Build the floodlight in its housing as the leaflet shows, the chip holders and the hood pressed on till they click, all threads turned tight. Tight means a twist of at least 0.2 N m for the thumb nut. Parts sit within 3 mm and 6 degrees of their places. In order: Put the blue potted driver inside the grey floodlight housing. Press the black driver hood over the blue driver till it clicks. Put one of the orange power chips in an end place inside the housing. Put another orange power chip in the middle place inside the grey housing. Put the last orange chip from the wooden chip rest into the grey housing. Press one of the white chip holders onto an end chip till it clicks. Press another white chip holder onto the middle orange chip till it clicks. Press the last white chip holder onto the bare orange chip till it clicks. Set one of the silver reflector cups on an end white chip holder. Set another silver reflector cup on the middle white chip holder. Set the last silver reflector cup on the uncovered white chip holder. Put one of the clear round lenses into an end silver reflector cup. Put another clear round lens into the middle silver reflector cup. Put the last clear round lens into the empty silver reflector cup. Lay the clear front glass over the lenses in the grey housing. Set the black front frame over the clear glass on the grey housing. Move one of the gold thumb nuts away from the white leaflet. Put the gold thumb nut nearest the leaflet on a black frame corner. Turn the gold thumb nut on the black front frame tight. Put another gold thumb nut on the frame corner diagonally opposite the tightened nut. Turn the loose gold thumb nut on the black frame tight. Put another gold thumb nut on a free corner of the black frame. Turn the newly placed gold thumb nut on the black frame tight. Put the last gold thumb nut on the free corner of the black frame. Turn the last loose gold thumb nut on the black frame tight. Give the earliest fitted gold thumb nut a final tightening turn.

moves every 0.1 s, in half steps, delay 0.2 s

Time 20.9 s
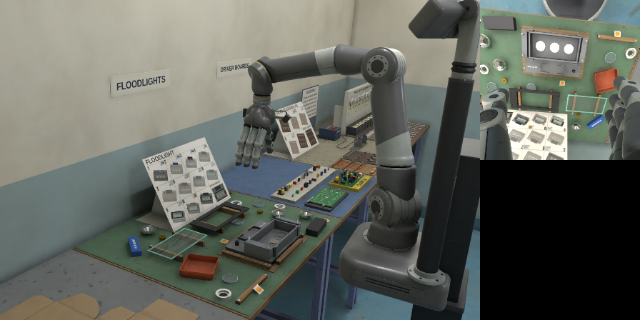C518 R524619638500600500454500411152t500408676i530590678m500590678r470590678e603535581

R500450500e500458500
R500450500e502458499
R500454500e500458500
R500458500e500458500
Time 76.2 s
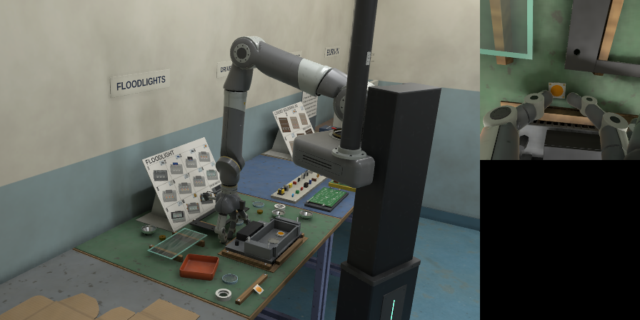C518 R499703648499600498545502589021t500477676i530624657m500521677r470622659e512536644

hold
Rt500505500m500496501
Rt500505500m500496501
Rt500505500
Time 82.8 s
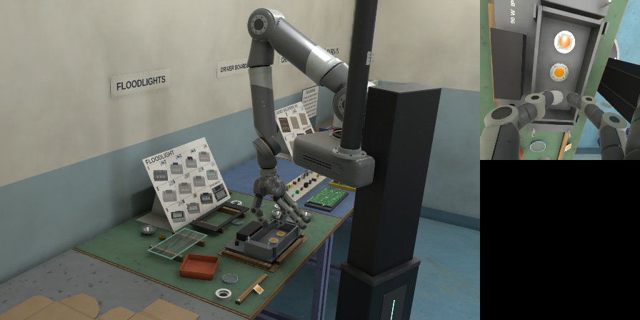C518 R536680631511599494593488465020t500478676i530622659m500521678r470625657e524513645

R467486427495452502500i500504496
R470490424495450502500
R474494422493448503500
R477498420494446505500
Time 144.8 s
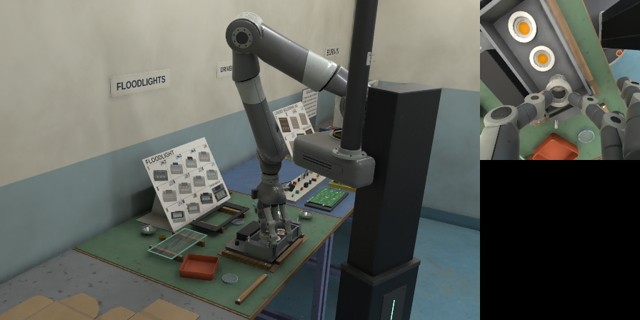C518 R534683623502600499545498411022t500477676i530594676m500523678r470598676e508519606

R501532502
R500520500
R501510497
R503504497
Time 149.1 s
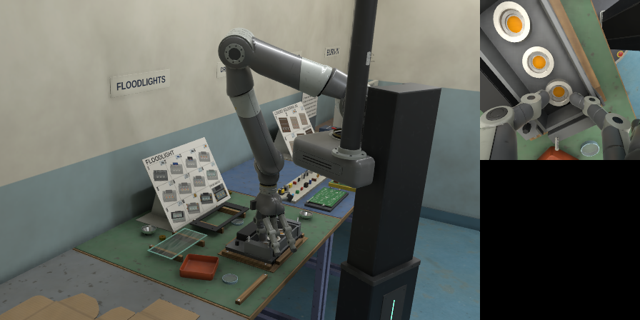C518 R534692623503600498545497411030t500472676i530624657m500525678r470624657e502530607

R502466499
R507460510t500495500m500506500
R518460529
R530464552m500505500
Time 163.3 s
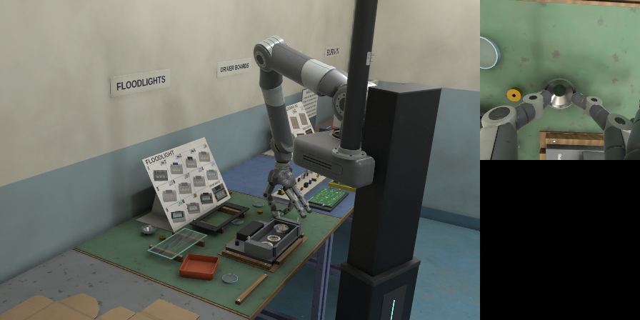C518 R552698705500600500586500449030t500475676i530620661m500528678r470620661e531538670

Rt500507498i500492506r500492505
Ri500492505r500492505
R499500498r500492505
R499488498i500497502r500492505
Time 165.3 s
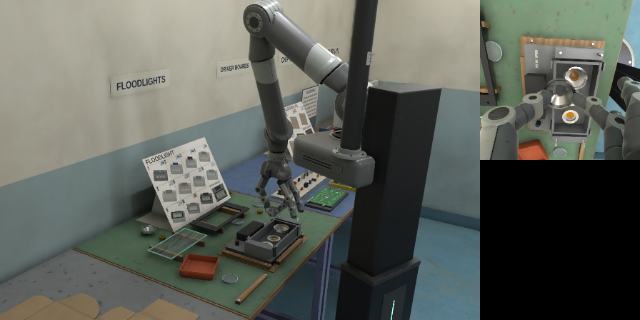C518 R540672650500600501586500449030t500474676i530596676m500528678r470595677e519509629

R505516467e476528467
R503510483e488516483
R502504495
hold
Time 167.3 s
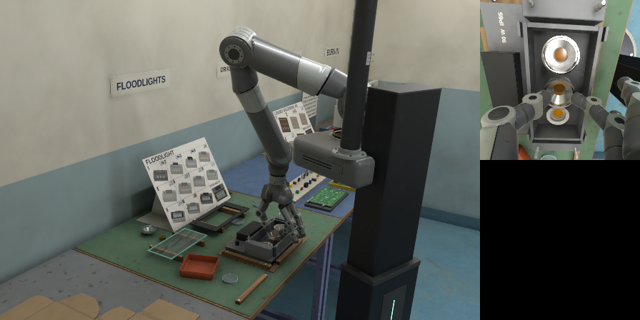C518 R541688636501600499586499450030t500474676i530596676m500528678r470595677e504530616

hold
Rt500504498i500507496m500492498r500508496
Rt500498499i500520488m500498499r500520488
Rt500494500i500521487m500501500r500521487
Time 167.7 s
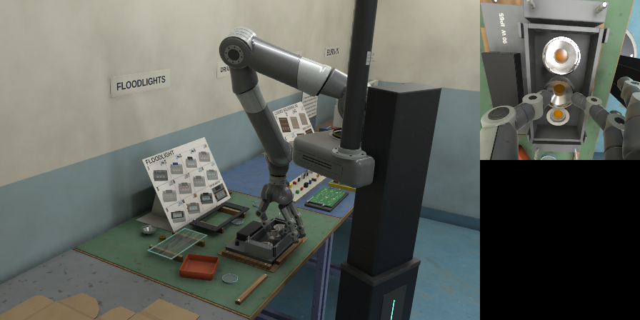C518 R541688637501600499587499450030t500474676i530596676m500528678r470595677e504530616

Ri500519487m500502500r500516489
Rt500495501i500514489m500503501r500514489
Rm500502501r500510492
R500488500
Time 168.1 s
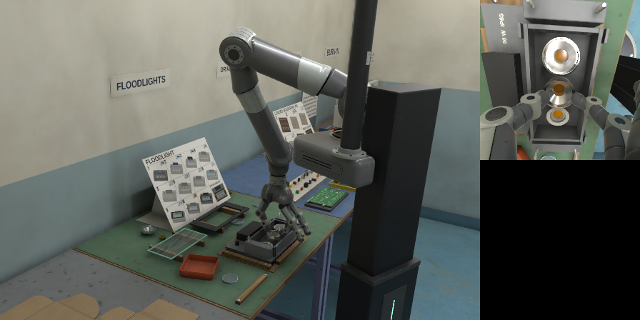C518 R541688637501600499587499450034t500471675i530615664m500528677r470614665e504530616

R499476498t500498500m500501500
R489468496500502500500
R473468494
R442474498500504500500
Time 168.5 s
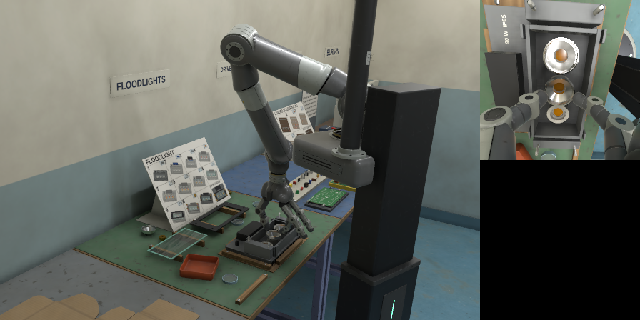C518 R541686637501600499587499450039t500468676i530624657m500530678r470624657e505527616

R417482504500506500500
R412490509500506500500
R417494511500504500500
R423494508498504501500
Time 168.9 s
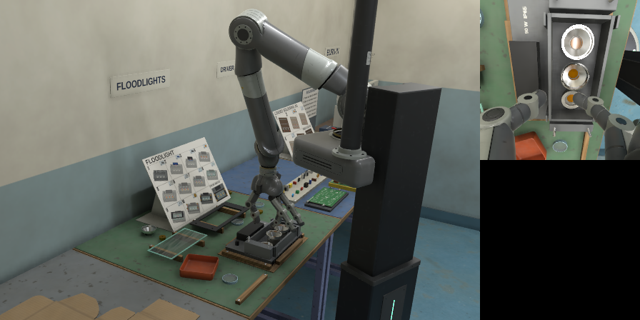C518 R530680636501600499585499447040t500467676i530624657m500531678r470624657e511515618

R425494509498504501500
R429496512500504500500
R429498512500506500500e541518587
R417498511500506500500e530528572
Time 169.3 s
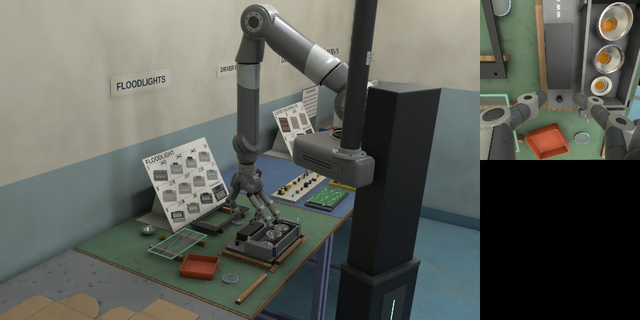C518 R512679638501600499583499445040t500467676i530624657m500531678r470624657e520511636

R399500514499506503500
R386502518499506503500
R380504521500508500500
R380504521500508500500
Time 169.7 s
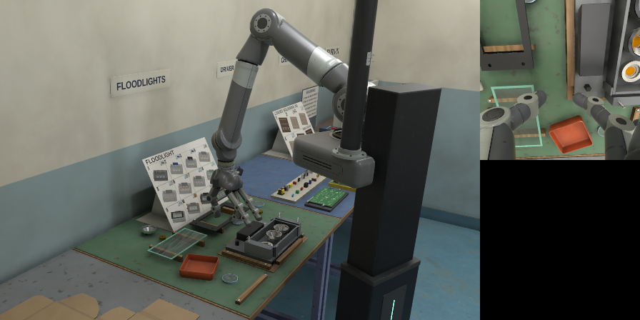C518 R493678641501600499581499441040t500467676i530624657m500531678r470624657e527517652

R382504520501506502500
R383506522501506502500
R382510524501508502500
R383512528501508502500e468582497
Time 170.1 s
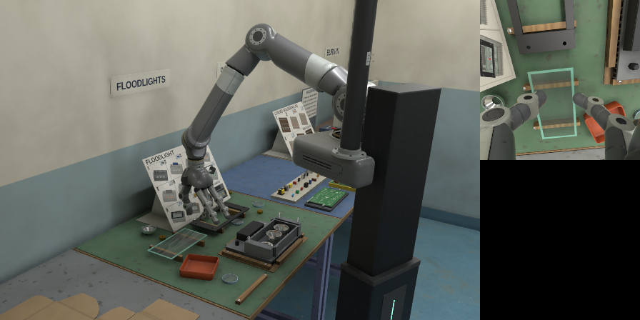C518 R467679645501600499577498437040t500467676i530624657m500531678r470624657e523530657

R390512527502506504500e472594501
R399512530502506504500e477596497
R415514529502506504500e480590489
R432514524502506504500
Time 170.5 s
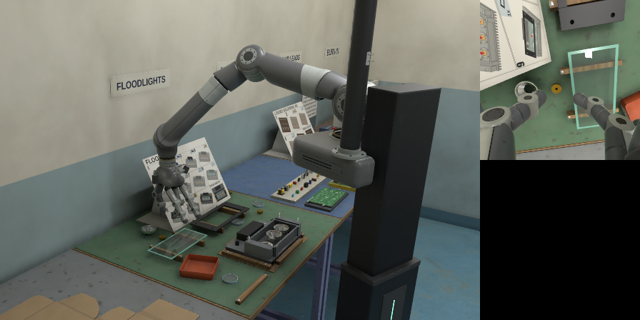C518 R442681651502600498574498433040t500467676i530624657m500531678r470624657e516548657

R453512517503504503500
R470506511
R487502506e499516498
hold
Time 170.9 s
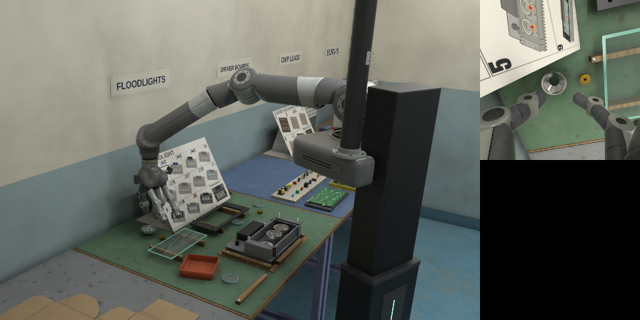C518 R427684656501600499571498429040t500467676i530624657m500531678r470624657e511565652

hold
hold
R500516500
R500530500
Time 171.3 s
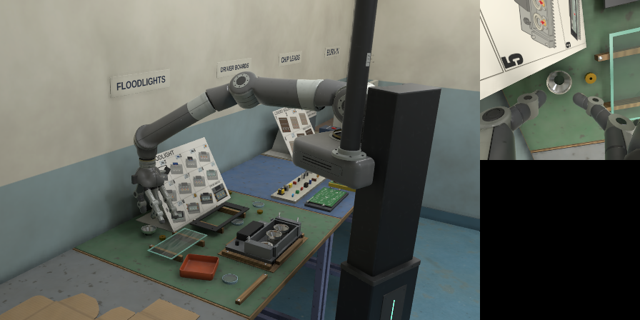C518 R425684657500600499571499429040t500467676i530624657m500531678r470624657e511568652

R500540500
R500540500
R502538499
R500530500
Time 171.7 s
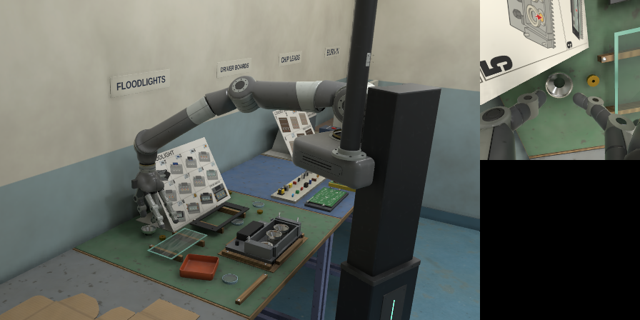C518 R425690657500600500571499429040t500467676i530624657m500531678r470624657e511572651

R500522500
R500514500
R500506500
R500502500
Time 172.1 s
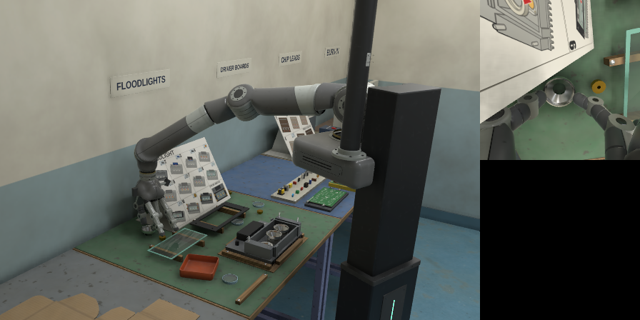C518 R425697656500600499571499430040t500467676i530624657m500531678r470624657e510578649

Rt500504500m500496500
Rt500505500m500495500
hold
Rt500505500m500494500
Rt500505500m500494500
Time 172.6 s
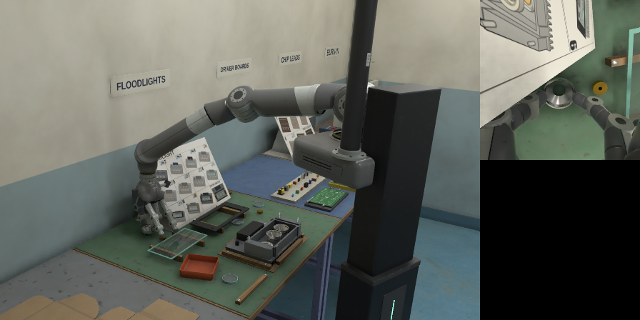C518 R425698656500600500571500430038t500469676i530624657m500529678r470624657e510579648

Rt500505500m500499500
Rt500501500m500498499
Rt500503499i500498502m500493498r500499501
Rt500506498i500493506m500488497r500494505
Rt500508497m500486496r500493506
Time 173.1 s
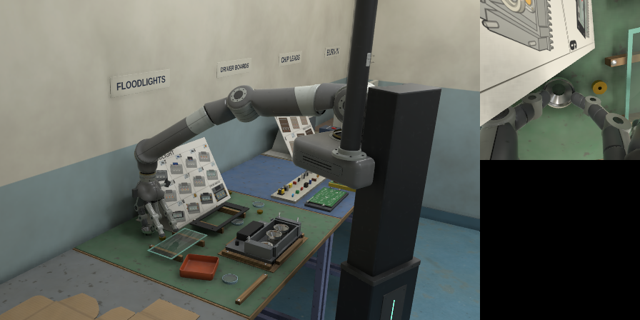C518 R425697657500600500571500430031t500473676i530624657m500527679r470624657e510579648

Ri500492506r500492506
Ri500492506r500492506
Ri500492506r500492506
Ri500492505r500492505
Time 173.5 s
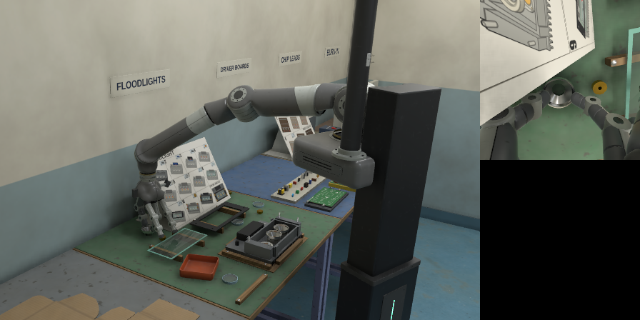C518 R425697656500600500571500430031t500473676i530618663m500527678r470618662e510579648

Ri500492505r500492505
R500500500i500492505r500492505
R500490500i500492505r500492505
R502476499i500492505r500492505
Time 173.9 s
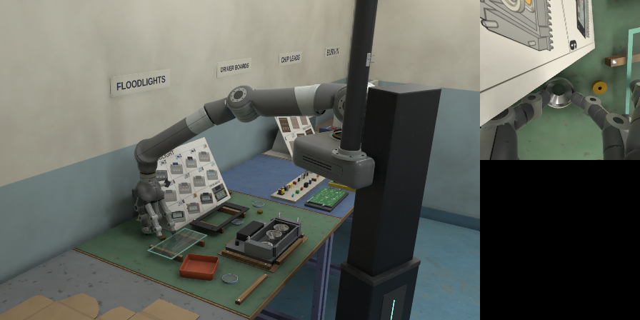C518 R425697656500600500571500430031t500473676i530608669m500527678r470608669e510579648

R514462496i500494503r500492504
R531458491500498500500
R550456484500496500500
R569456478500496500500i500497501r500497501
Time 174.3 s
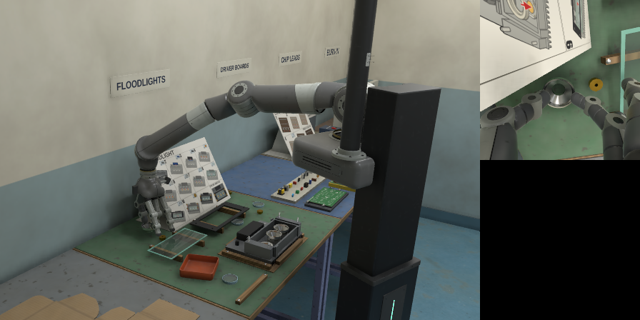C518 R426693656500600500571500429031t500473676i530599675m500527679r470599674e511573651

R583460474499494498500
R594464469499494498500
R601468466499494498500
R606472463499492498500
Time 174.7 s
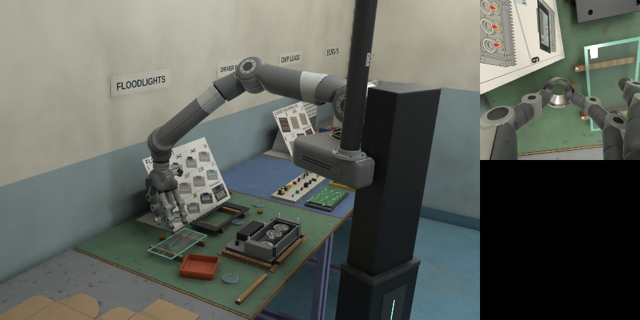C518 R440684652499600500573501432031t500473676i530596676m500527679r470595676e518553660

R609478464499492498500
R611482464498494496500
R611486464497492497500
R611488464499492498500e530444498
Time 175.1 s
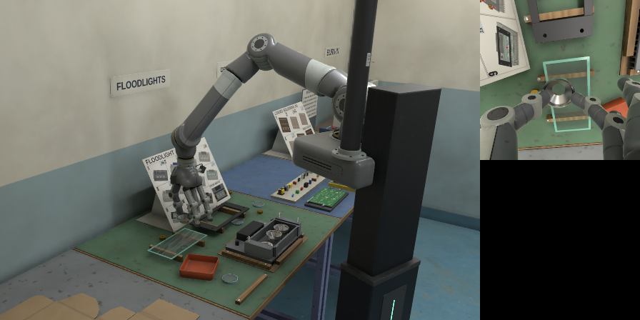C518 R463678644499600501577501436031t500473676i530595676m500527678r470594676e526534663

R613490463499492498500e521448488
R611492464499492498500e515450480
R611496464499494498500e508456474
R611498464499494498500e505464476
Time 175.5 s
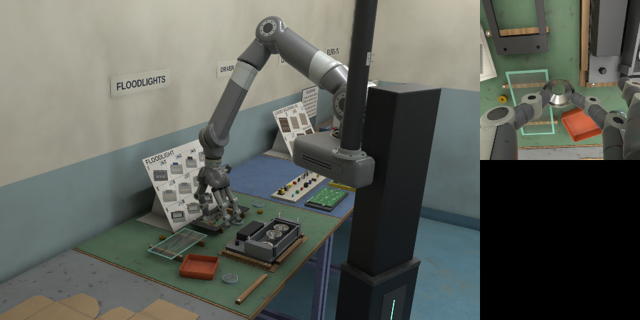C518 R488675636499600500580501440031t500473676i530595676m500527679r470594676e532521661

R613502465499492498500e517484503
R614504466499492498500e531508534
R603506471499494498500
R583510476499494498500
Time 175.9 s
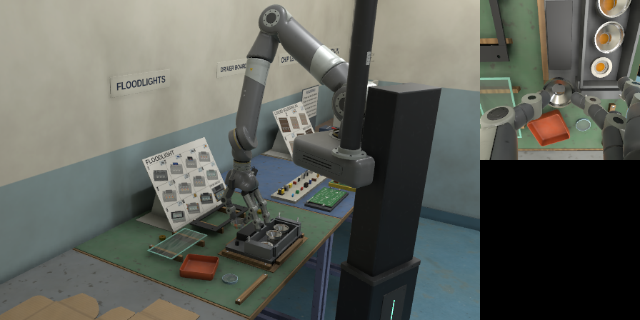C518 R512674628500600500583500445031t500473676i530595676m500527679r470594676e535513658

R557512481
R537514490500498500500
R521510497500498500500
hold
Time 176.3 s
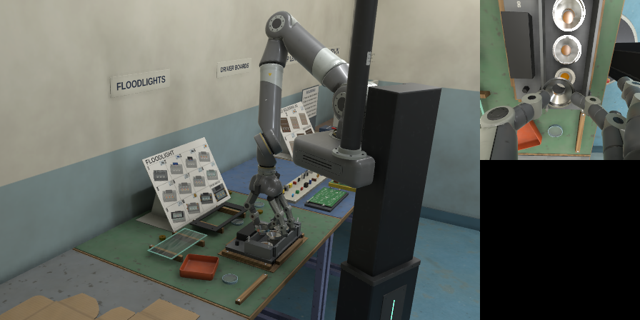C518 R531676623500600500586500448031t500473676i530595676m500527679r470594676e541519667

R502502499
hold
hold
R499508503497500497500
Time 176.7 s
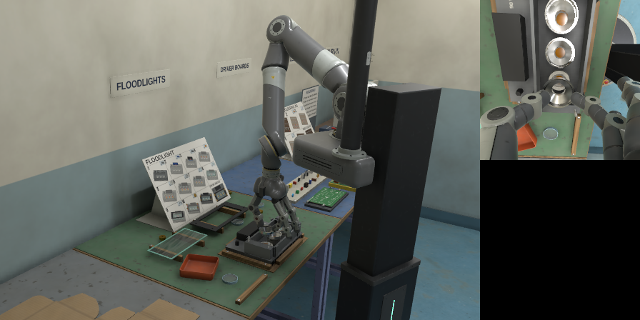C518 R534677623500600500586500449031t500473676i530595676m500527679r470594676e542521670

R497520503493500494500
R497532503491500491500
R499536503492500488500
R498530501494498492500
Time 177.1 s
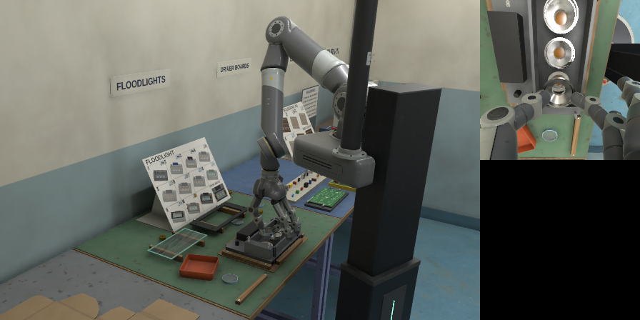C518 R534680623502600497586497449031t500473676i530595676m500527679r470594676e541523669

R497522499
R499514503
R497506503
R503504501504500505500
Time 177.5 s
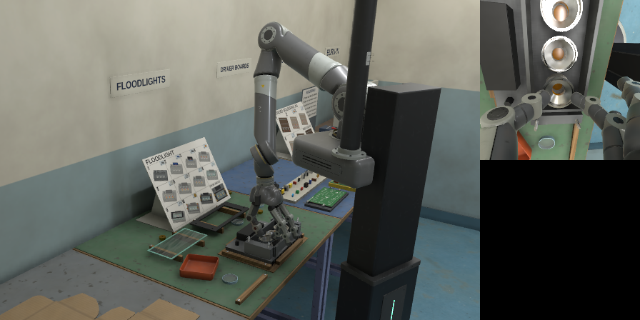C518 R533686623508599493586489450031t500473676i530595676m500527679r470594676e535527668

R509506496511500515500
R506504495510502517500
R503502497
hold
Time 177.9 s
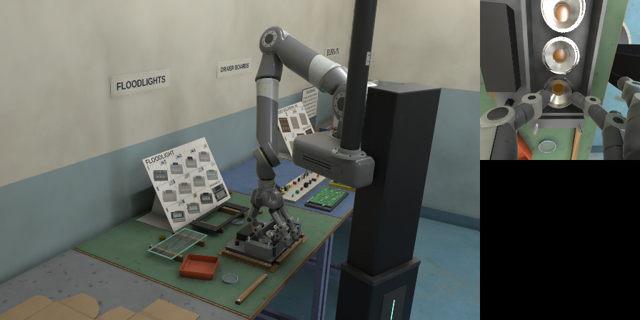C518 R534688623504600497586495450031t500473676i530595676m500527678r470594676e538532672

R497502499
hold
hold
Rt500508498r500501500
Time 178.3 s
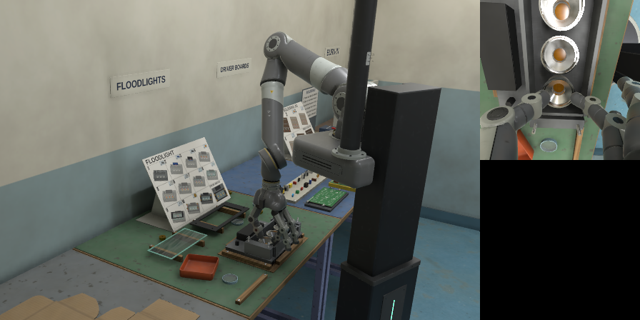C518 R534688623499600498586500449031t500473676i530595676m500527678r470594676e541535676

Rt500505498i500508496m500491497r500509496
Rt500499500i500520489m500498499r500520489
Rt500496500i500522486m500503500r500523486
Rt500496500i500520486r500520486
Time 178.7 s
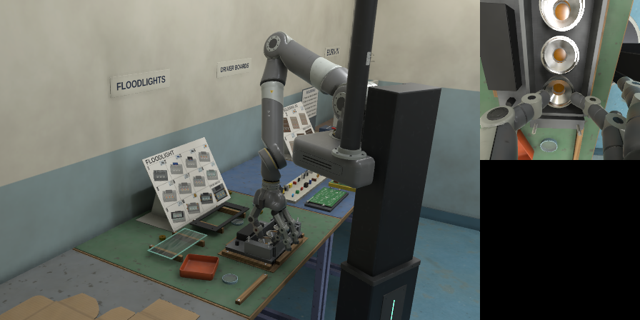C518 R534688623499600498586500449031t500472676i530596676m500527678r470596676e541535676

Rt500495500i500513490m500504500r500514489
Ri500509493
Rt500497500m500501500
R500498500t500499500
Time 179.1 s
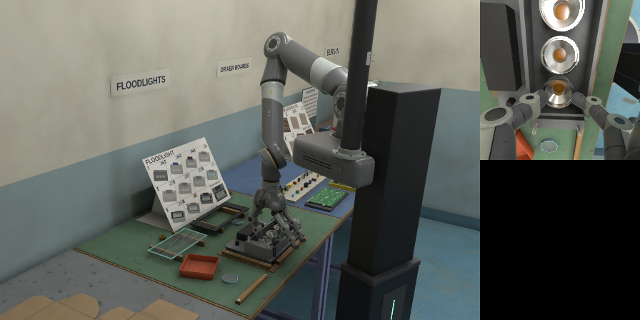C518 R534688623499600498586500449036t500469676i530621660m500529678r470621660e541535676

R500486500
R502474504m500499500
R499470518t500504499i500498501m500494498r500498502
R496472539t500503500i500499500m500498500r500500499
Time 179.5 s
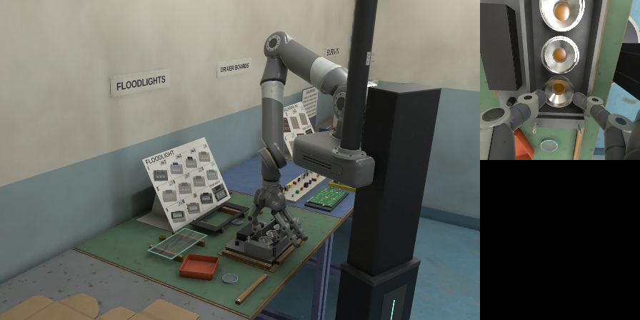C518 R534687623499600498586500449040t500467676i530625657m500530678r470624657e541534675

R495476563t500503499i500499500m500496499r500499501
R495480586t500499501i500502499m500501501r500501499
R495484601t500500501r500504496
R496486609r500503497
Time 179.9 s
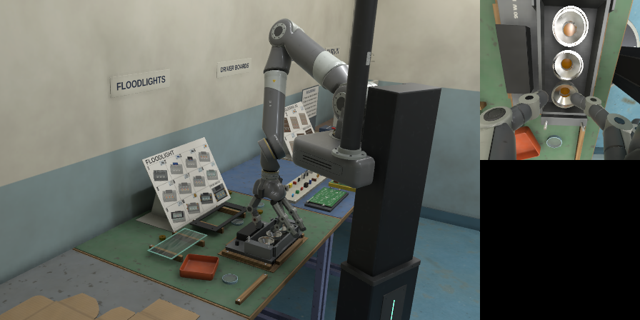C518 R533681631499600498586500449034t500470675i530623658m500527678r470622659e545522672

R496490609t500501500m500501500
R496494605r500503497
R496496594502498499500
R494498584
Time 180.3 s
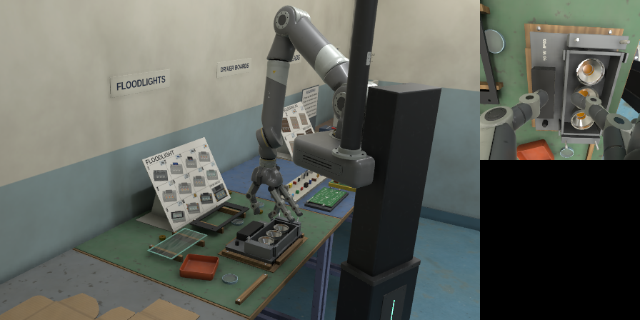C518 R532678654499600498586500449035t500469676i530625657m500527678r470622659e546511666

R497498580
R500500592
R500504607
R500508612502500499500
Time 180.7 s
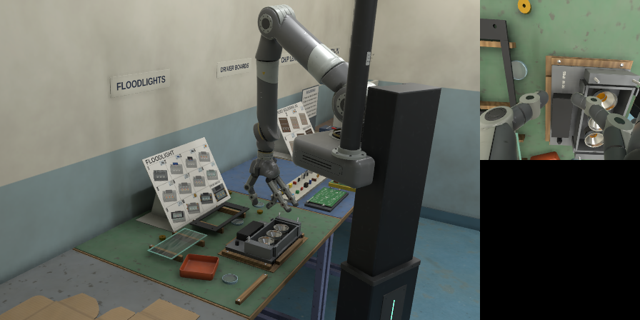C518 R531677674499600498587500450035t500470676i530625657m500528678r470622659e532512654

R500510612
R501514611
R503516610
R503520610
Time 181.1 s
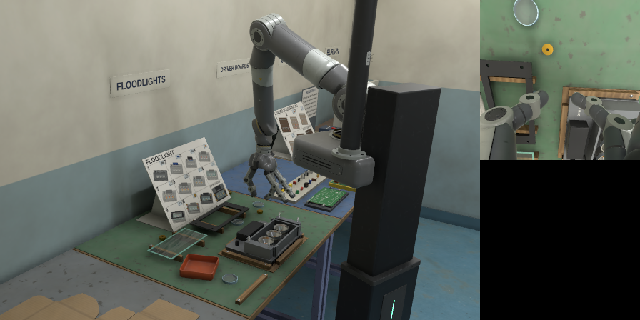C518 R531679698500600499587499450035t500470676i530625657m500528678r470622659e527521655

R504524606
R504526588
R504524568504500500500
R503518547
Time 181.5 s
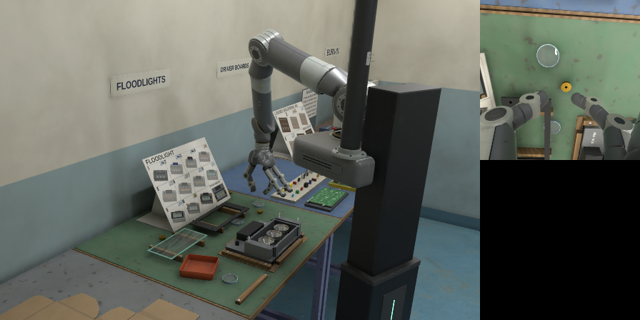C518 R531683722500600498586499450035t500470676i530625657m500528678r470622659e527535664

R502512530
R502506514
hold
hold
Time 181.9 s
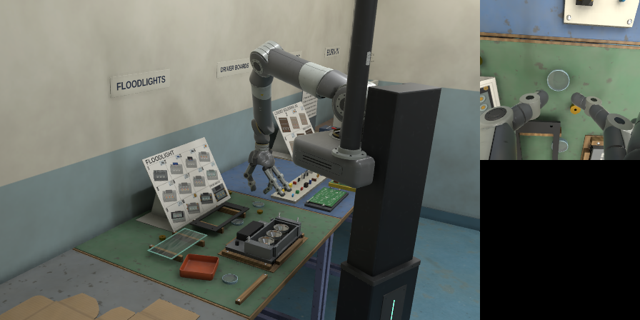C518 R532687733500600500587500450035t500470676i530625657m500528678r470622659e529543669

hold
hold
R501516497
R501532497
